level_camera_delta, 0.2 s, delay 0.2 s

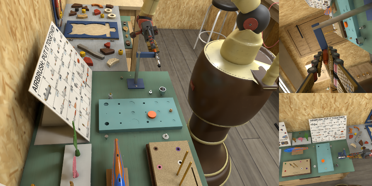R 117 542 882, 14 0 -99, 31 95 5, 14. Base. Camera 713, 7 68 73, 100 -10 0

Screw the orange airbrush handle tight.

R500499502511500417515 B500500500
